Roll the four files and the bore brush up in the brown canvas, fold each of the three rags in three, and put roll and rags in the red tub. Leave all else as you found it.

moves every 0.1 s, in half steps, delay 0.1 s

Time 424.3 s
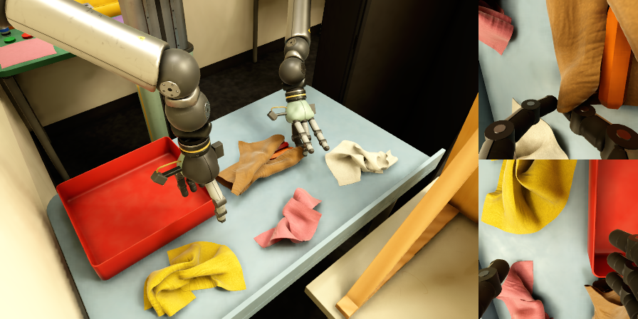C544 R481639365506600493439509579095t500443645i523555647m500555647r477555647e412534380 L546665431514578439475563574000t500510646i523400632m500492648r477401633e551583548

Lt500492497i500498498m500511495r500497497
Lt500487494i500501501m500519491r500500499
Lt500482491i500504504m500525486r500503502
Li500506505r500505504
Li500507505r500504503
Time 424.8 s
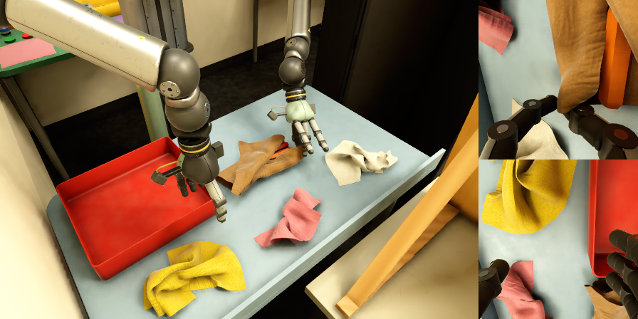C544 R481639365506600493439509579095t500443645i523555647m500555647r477555647e412534380 L546665431514578439475563574000t500510647i523403634m500493648r477406637e551583548

Li500506505r500503502
Li500505503
Li500505503
Li500505503r500499499
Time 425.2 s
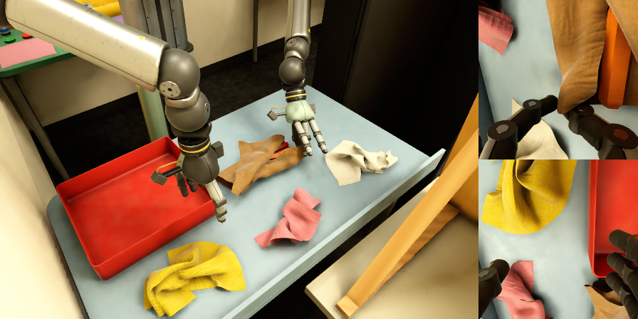C544 R481639365506600493439509579095t500443645i523555647m500555647r477555647e412534380 L546665431514578439475563574000t500510647i523410639m500493648r477413641e551583548

Li500506503
Li500505503
Li500504502
Li500504502
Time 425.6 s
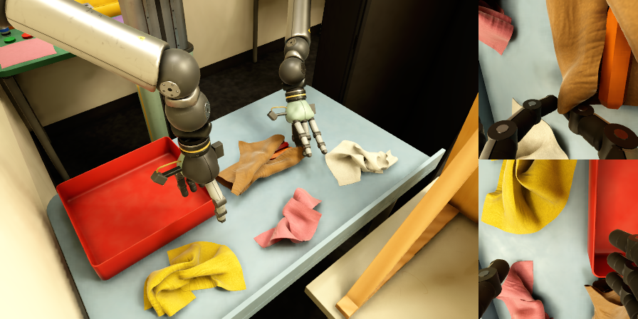C544 R481639365506600493439509579095t500443645i523555647m500555647r477555647e412534380 L546665431514578439475563574000t500510647i523416642m500493648r477415643e551583548

hold
Li500503501
hold
Li500502501
hold
L501498498502498504500
L502496494506496506500i500501500
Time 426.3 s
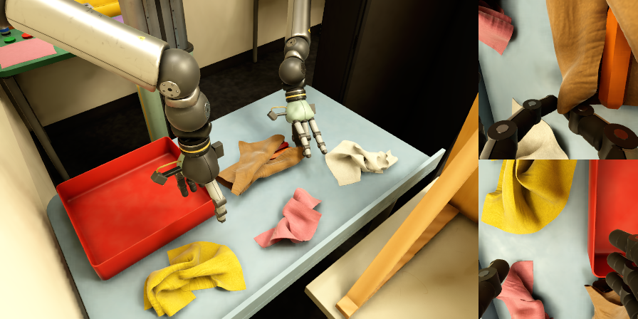C544 R481639365506600493439509579095t500443645i523555647m500555647r477555647e412534380 L546665431514578439475562574000t500510647i523422645m500493648r477416643e551583548

L504492491511494509500
L506492487516492515500
L507492486518490517500
L507492486519490515500
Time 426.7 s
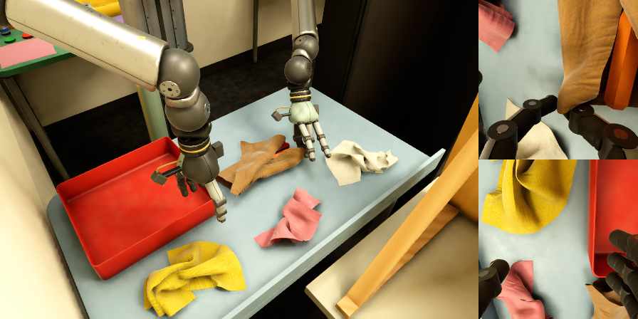C544 R481639365506600493439509579095t500443645i523555647m500555647r477555647e412534380 L547664429511583446467555577000t500510647i523423645m500493648r477416643e551584544

L507496486519492515500
L508502484520492513500
L507508483520492513500
L505510482520492513500
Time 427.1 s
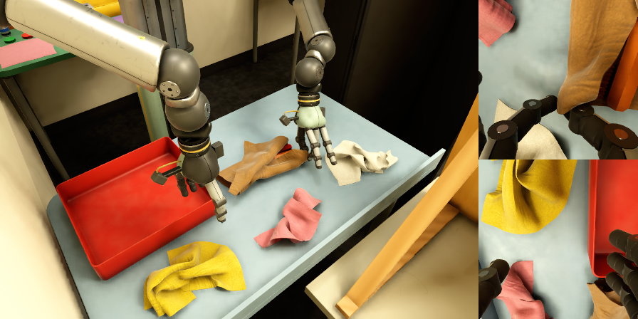C544 R481639365506600493439509579095t500443645i523555647m500555647r477555647e412534380 L549664425504592460456537582000t500510647i523423645m500493648r477416643e549586533

L505512482520492513500
L504514483519494510500
L503510488514496507500
L503506492511496505500
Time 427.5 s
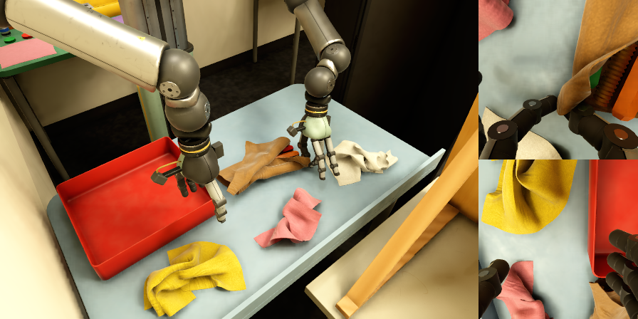C544 R481639365506600493439509579095t500443645i523555647m500555647r477555647e412534380 L550668421497596474449521583000t500510647i523423645m500493648r477416643e546586518

hold
L500500500
hold
hold
L497494505
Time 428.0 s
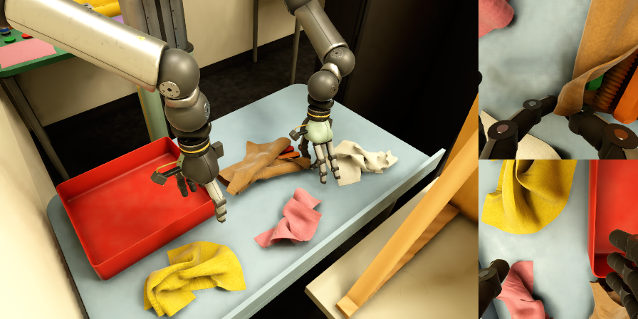C544 R481639365506600493439509579095t500443645i523555647m500555647r477555647e411534380 L550669421496597477447517583000t500510647i523423645m500493648r477416643e546585513

L496490509t500488493i500495498m500518490
L496494509t500501497i500487493m500502496r500489492
Lt500512498i500479487m500488498r500483487
Lt500514499m500484499
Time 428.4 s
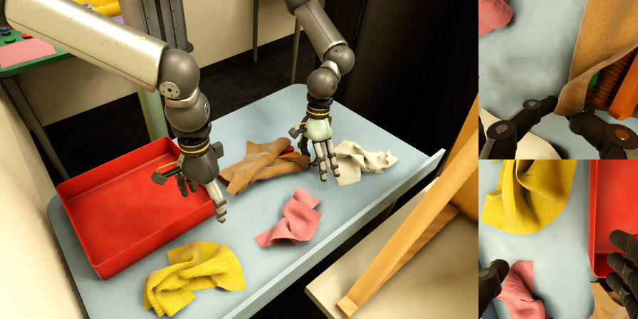C544 R481639365506600493439509579095t500443645i523555647m500555647r477555647e411534380 L550667421496597477447518583000t500510646i523418643m500493647r477415642e546585514

Lt500513500i500488491m500485500
Lt500507500i500493494m500492500r500493494
Lr500494495
Lr500494495
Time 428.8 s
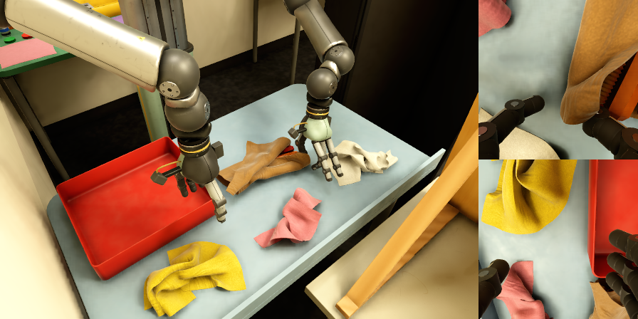C544 R481639365506600493439509579095t500443645i523555647m500555647r477555647e411534380 L550668422496597477447518583027t500523645i523400631m500478646r477403634e546585514

Lm500500501r500494494
Lr500497497
R501498503 L499496502t500503501m500499501r500498498
R509500518502502501500 L498486503504498501500m500499500r500498498
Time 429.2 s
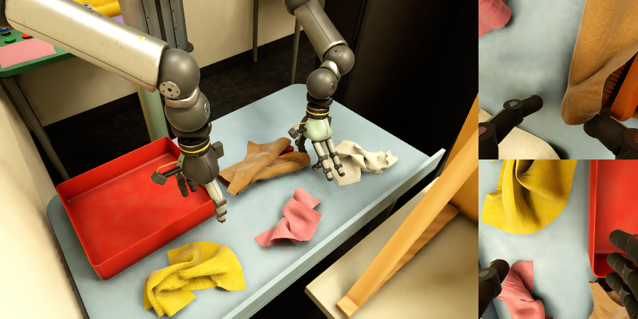C544 R481639365506600493439509579095t500443645i523555647m500555647r477555647e411534380 L550668422496597477447518583028t500523645i523398629m500477647r477399631e546585514

R523500537503506502500 L494474501509494501500e500490471
R535502552507508504500 L491466499514488500500t500503500m500497500r500496497
R540504560507510507500 L490460501519486500500t500500499m500499500
R535508559509510508500 L476462496521484502500t500503500m500497500r500497498
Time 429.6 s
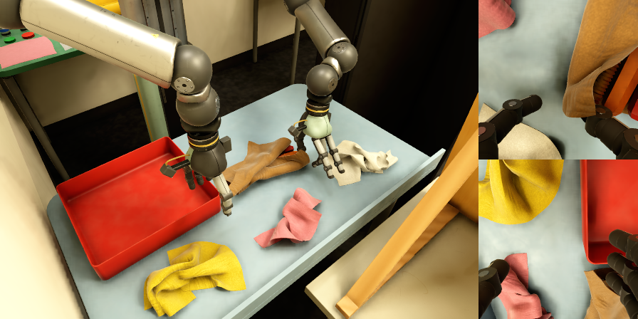C544 R486639371504600496442506581095t500443645i523555647m500555647r477555647e417536380 L549663422497598483443512582032t500526645i523397629m500476647r477400631e545584510

R523508552510510507500 L463470490521482502500t500501500m500499500
R515506543508508506500 L454478486518480502500t500504500m500496500
R511504534507506504500 L452480482516480501500t500505500m500495500e459486435
R509504530506504506500 L451484484514484500500t500502500m500499500e437496444
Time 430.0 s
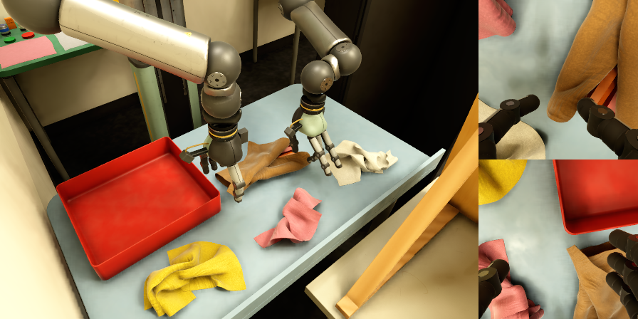C544 R491641381499600502448498585095t500443645i523555647m500555647r477555647e426539383 L544657420497600495434502575036t500527645i523397629m500474647r477397629e539582497

R510504525506504506500 L456488487512488501500t500503500m500497500e433500456
R507504519 L466494494509490501500t500504500m500496500e453498469
R502500511502502501500 L484496499e482496483
L494498501503498499500e497496493
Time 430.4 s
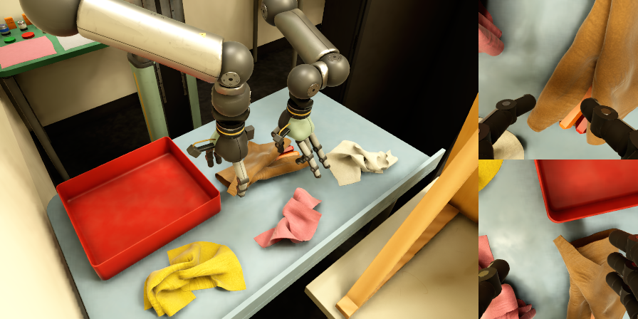C544 R494642387495600506451492587095t500443645i523555647m500555647r477555647e431540385 L533655417496600505425494566044t500532645i523397629m500470647r477398630e526582488

Lt500502500
hold
Lt500502500i500500501m500499500
Lt500509503i500505505m500491502r500504504
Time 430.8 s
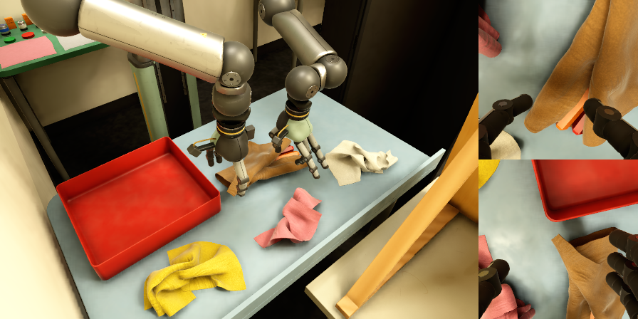C544 R494642388495600507451492587095t500443645i523555647m500555647r477555647e431540385 L533655416496600506425493566049t500534645i523397629m500467647r477398630e526581487

Lt500523504i500515512m500478503r500512509
Lt500532502i500522515m500466501r500521514
Lt500533498i500520512m500468498r500520512
Lt500524495i500516507m500479496r500517508
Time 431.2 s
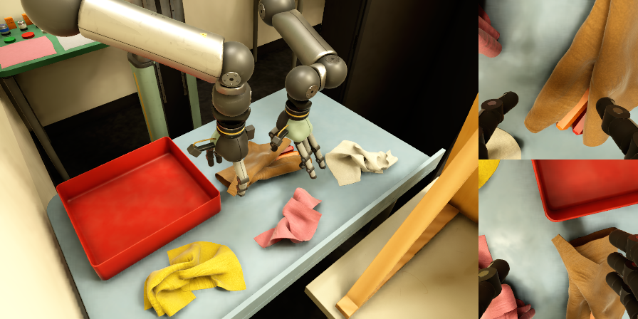C544 R494642388495600507451492587095t500443645i523555647m500555647r477555647e431540385 L533655416496600506425493566088t500552649i523410639m500447650r477409638e526581487

Lt500514496i500509504m500491497
Lt500506498
Lt500502499
Ri500501500m500501500r500501500
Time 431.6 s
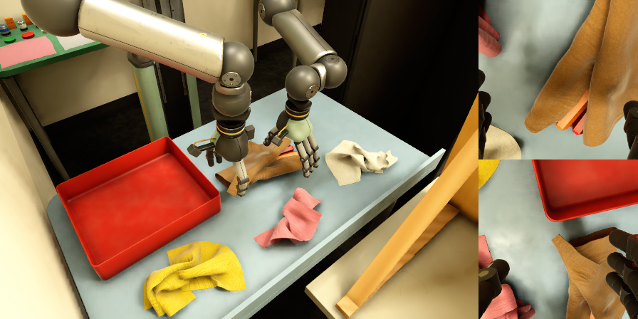C544 R494642388495600507451492587095t500443645i523555647m500555647r477555647e431540385 L533655416496600506425493566126t500575645i523425646m500427647r477426646e526581487

Rt500496501i500509499m500504501r500511499
Rt500490501i500524495m500510501r500527495
Rt500488501i500536489m500515500r500535490
Rt500489500i500534486m500514499r500530488
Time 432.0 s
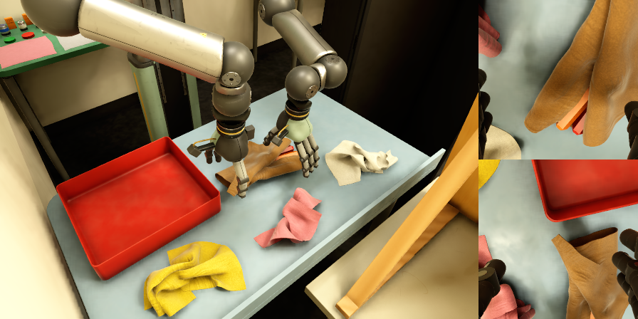C544 R494642388495600507451492587108t500436646i523571645m500563647r477573645e431540385 L533655416496600506425493566126t500575645i523426647m500426647r477426646e526581487

Ri500522488r500519489
Rt500493499r500511492
Ri500506495r500508494
hold
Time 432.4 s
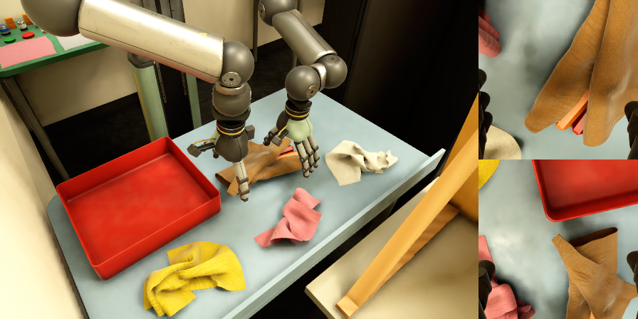C544 R494642388495600507451492587126t500428646i523598632m500574646r477597633e431540385 L533655416496600506425493566126t500575645i523426647m500426647r477426646e526581487

Rt500503500i500503498m500497501 Lt500497500i500503500m500503500r500503500
Rt500507500m500493500 Lt500494500i500506500m500506500r500506500
R499500504t500510500m500490500 Lt500491500i500509500m500509500r500509500e497502501
R499502504t500511500m500489500 Lt500490500i500510500m500510500r500510500
R499504504t500509500m500490500 L498500503t500490500i500510500m500510500r500510500e496504502
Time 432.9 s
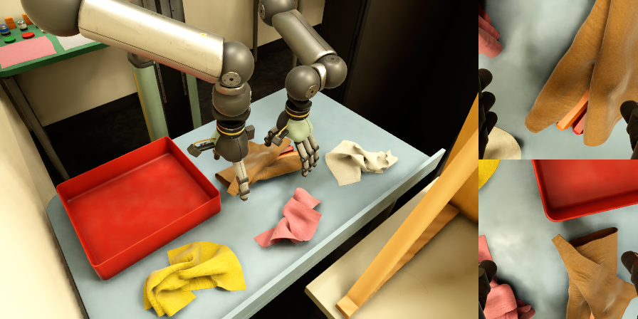C544 R494642388495600507451492587118t500431645i523603629m500567647r477603629e431540385 L533655416496600506425493566119t500569645i523432647m500433647r477433647e525582487

R499504504502500501500t500508500m500490500 Lt500492500i500510500m500510500r500511500e495504504
R500506507t500506500m500489500 L496500502500502500500t500494500i500510500m500511500r500511500
R500506507t500506499m500489500 L497500501t500494500i500510500m500511500r500511500
R500508507t500506499m500489500 L499502502t500494500i500510500m500511500r500511500e499504504
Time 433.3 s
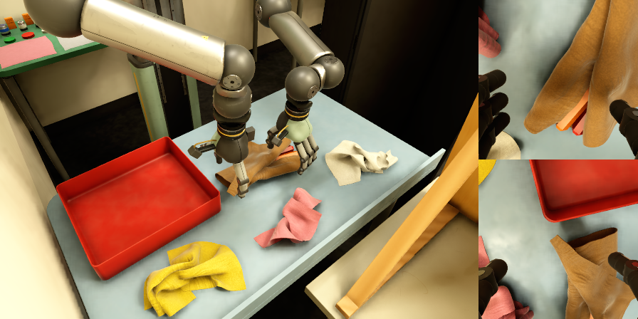C544 R494644388494600508451491587095t500441646i523603629m500554647r477603629e432541385 L532655416496600506425493566096t500559646i523445647m500445647r477446647e523583488

R500508507502500501500t500507499m500489500 L499502502t500493499i500510499m500511500r500511500e496506507
R500508507t500508500m500488500 L496502502497502501500t500492499i500510499m500512500r500512500e497504505
R500508507t500508500m500488500 Lt500491500i500511500m500512500r500512500e501502503
R501508510502500501500t500509500m500488500 L499502502t500490500i500511500m500511500r500510500
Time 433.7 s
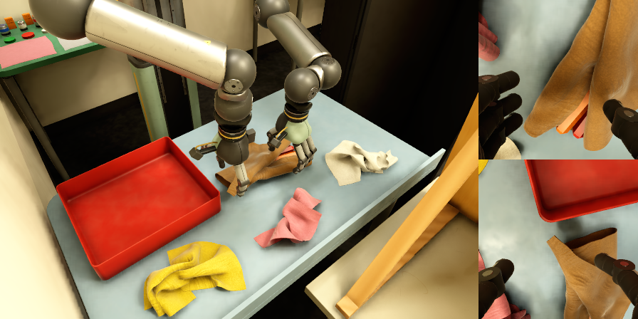C544 R494646390494599508451490587075t500448645i523603629m500541647r477603629e433542386 L532656416496600505426493567076t500552645i523457646m500459647r477459647e522584489

R501508510t500509500m500488500 L497502501500500500500t500490500i500505500m500505500r500505500e500500500
R500510507t500509500m500495500 L499502502t500490500i500505500m500504500r500504500e497502501
R500510507502502501500t500509500m500495500 L496502502500502500500t500490500i500504500e499502502
R500508507t500510500 Lt500494500i500501500m500501500r500501500e502500501
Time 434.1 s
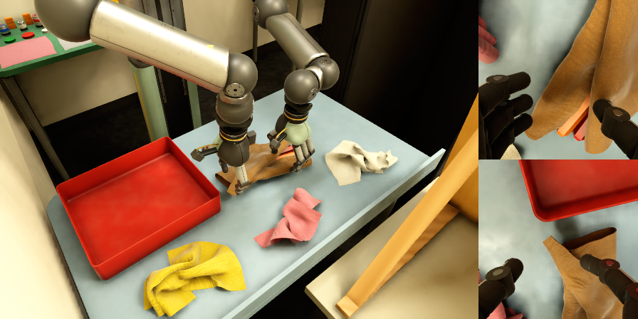C544 R494648391493599509451489587052t500458645i523603629m500528647r477603629e434544387 L532657416496600505426493567056t500542645i523466647m500468647r477468647e521585490

R502506508t500511500 L498502503t500497499i500503499m500503499r500503499
R500506507t500502500m500497500 L499502502t500499500i500502500m500501500r500501500
R500506507502500501500t500506499i500499501m500488497r500499501 L499502502500502500500t500496500
R499506504t500502500i500500499m500500499r500500499 Lt500495499i500501500m500501500r500501500
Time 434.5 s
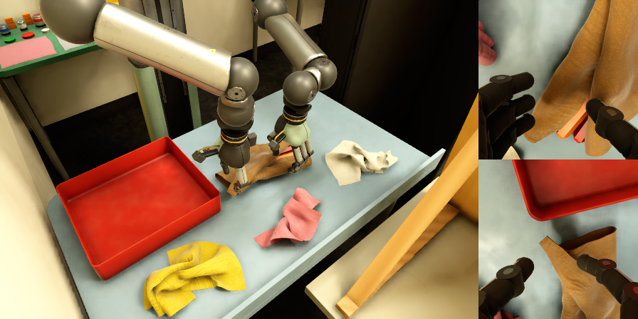C544 R494650392493599510452488587040t500467645i523603629m500525647r477603629e435545388 L532658416496600506427493568048t500536645i523469646m500470646r477470646e521585491

R499504504t500505500m500503500 L499500502t500499500m500499500r500499500
R499502504t500503500 Lt500498500i500499500
R499502504t500504500i500502498r500502498 Li500499500m500499500r500499500
Ri500502498r500502498 L498498503
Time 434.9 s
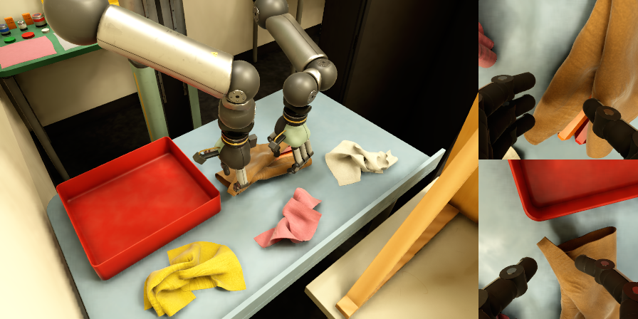C544 R495652393492599511452487587035t500471645i523599632m500524646r477599632e436546389 L532658415496600506427493568046t500533645i523470646m500470647r477470647e522585491

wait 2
Ri500502498r500502498 L499498502
hold
Ri500505495r500505495
hold
Ri500506495r500506495
hold
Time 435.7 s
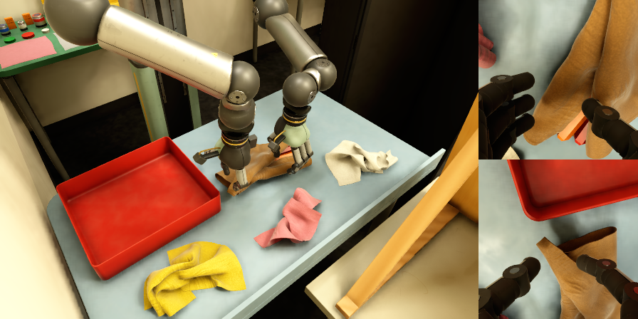C544 R495652393492599511452487587034t500473645i523597634m500525646r477597634e436546389 L531658415496600506427493568045t500532645i523469646m500470647r477470647e522585491

Ri500503497r500503497
Ri500502498r500502498 L499506502
L499516502
L501522503
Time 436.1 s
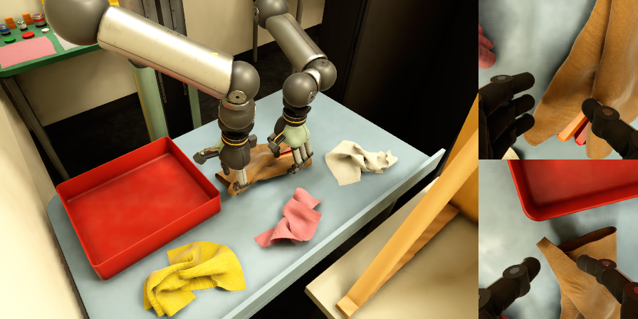C544 R495652393492599511452487587034t500473645i523601630m500525646r477601630e436546389 L531659415496600506427493568045t500532645i523469646m500470647r477470647e522585491

L502524501
L502522501
L499518502
L498516503
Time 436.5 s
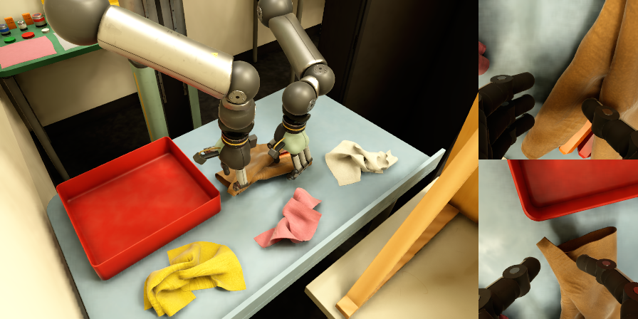C544 R495652393492599511452487587034t500473645i523602629m500525646r477602629e436546389 L532665415496600506427493568045t500532645i523469646m500470647r477470647e525584491

L501514503
L501508503
L501504503
L498502503
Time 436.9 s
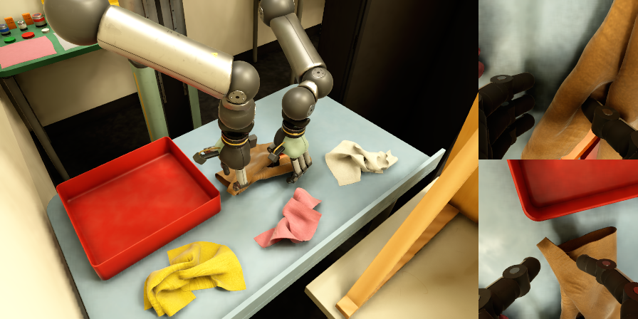C544 R495652393492599511452487587034t500473645i523602629m500525646r477602629e436546389 L532668415496600506427493568045t500532645i523469646m500470647r477470647e526584491

hold
hold
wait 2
Lt500498500i500501500m500502500r500502500
L498500503498500499500t500495500i500505500m500505500r500505500
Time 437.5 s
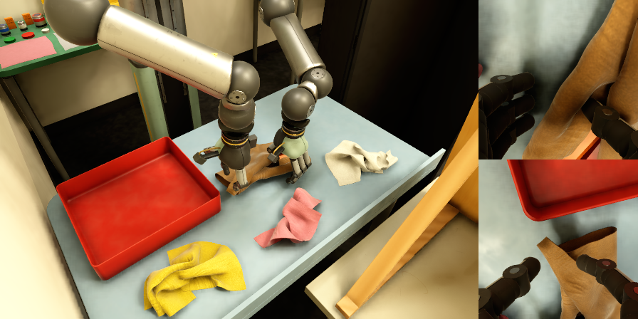C544 R495652393492599511452487587034t500473645i523602629m500525646r477602629e436546389 L531668415496600506427493568045t500532645i523469646m500470647r477470647e526584491

Lm500505500
L499502504t500495500i500505500m500505500r500505500
L499502504498500499500t500495500i500504500m500505500r500505500
Lt500495500i500504500m500505500r500505500
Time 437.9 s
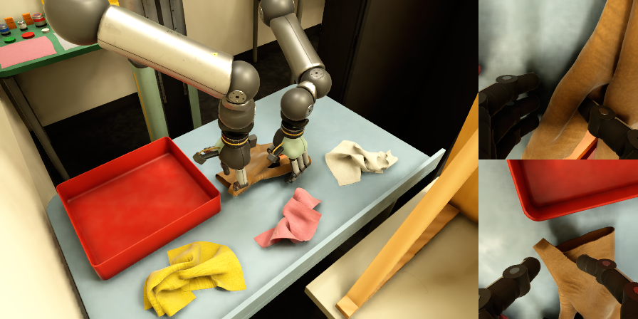C544 R494652393492599511452487587034t500473645i523602629m500525646r477602629e436546389 L531669416496600505427494568035t500528645i523474646m500475647r477475647e526584492

L499502504498500499500t500495500i500504500m500505500r500505500
Lt500495500i500504500m500505500r500506500
Lt500495500i500504500m500505500
Lt500499500i500504500m500505500r500502499
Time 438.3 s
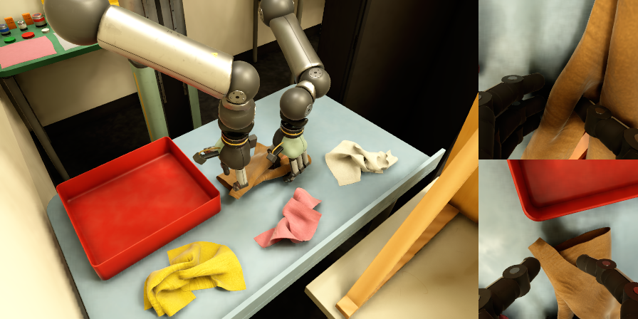C544 R494652393492599511452487587034t500473645i523602629m500525646r477602629e436546389 L531669416497600504427495569026t500525645i523479646m500481647r477476648e526585493

Li500504501m500505500
Li500504501m500506500
Lt500499499i500505500m500507499
Li500506500m500507499
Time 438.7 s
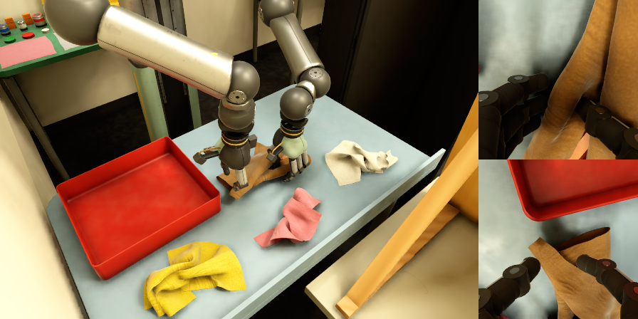C544 R495652393492599511452487587034t500473645i523602629m500525646r477602629e436546389 L531669416497600504427495569025t500525645i523483647m500483648r477477647e526585493

Li500506500m500503499r500501500
Lt500499500i500506500
Li500506500
Li500506500
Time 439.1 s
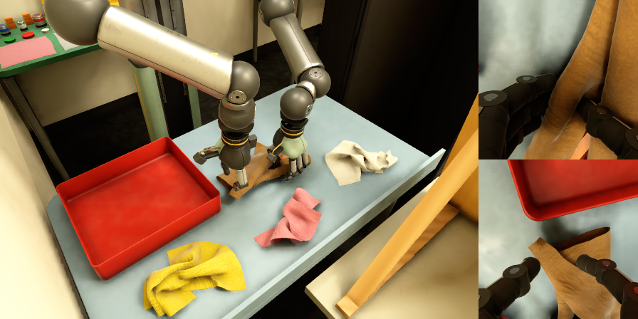C544 R495652393492599511452487587034t500473645i523602629m500525646r477602629e436546389 L531669416497600504427495569025t500526645i523490647m500483648r477477647e526585493

Li500507499
Lt500499500i500508499
R501500503 Li500503499
R506506499500496500500 Lt500488496i500508496m500508497r500507498
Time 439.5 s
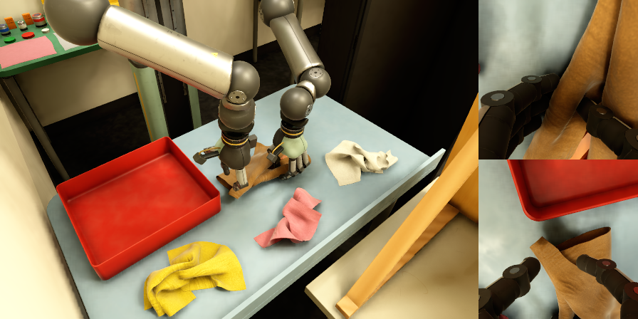C544 R495652393492599511452487587034t500473645i523602629m500525646r477602629e436546389 L531669416497600504427495568025t500527645i523493648m500484647r477477647e526585493

R511514495498492499500 Lt500477491i500514493m500514495r500512496
R514522493498492499500 Lt500469487i500518491m500518493r500516495
R514526493499492497500
R508526498499492497500 Lt500471487
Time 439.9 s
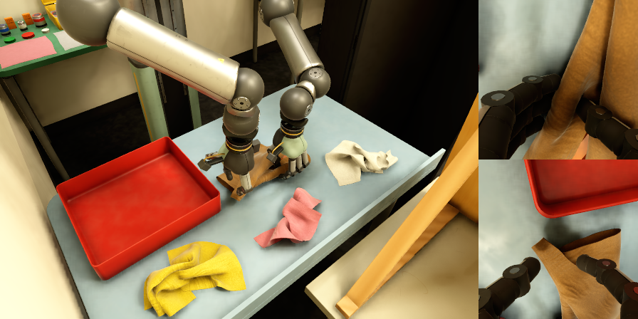C544 R497656391492599510448487584034t500473645i523602629m500525646r477602629e439547391 L531669416497600504427495569021t500525645i523494647m500487646r477481646e526585493

R502524501497494498500
R499522502497496498500
R497518501498496499500
R498514503
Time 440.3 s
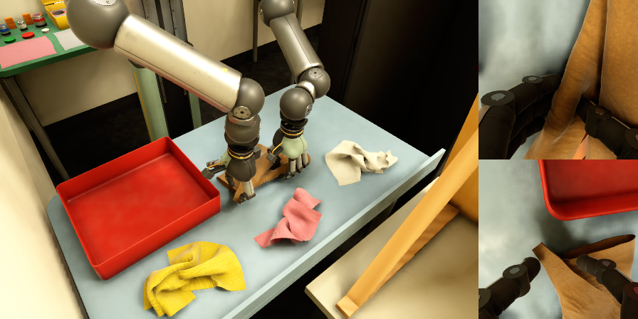C544 R498662391493599509444489582034t500473645i523602629m500525646r477602629e441550393 L531669416497600504427495569021t500525644i523494647m500487646r477481646e526585493

R499510504
R499504502498500499500
R499500502
hold
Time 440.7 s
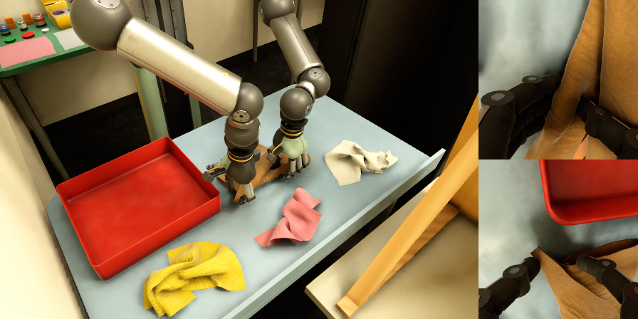C544 R498664391494599508443490582034t500473645i523602629m500525646r477602629e442551394 L531669416497600504427495569021t500525644i523494647m500487646r477481646e526585493

hold
hold
L499498502
hold
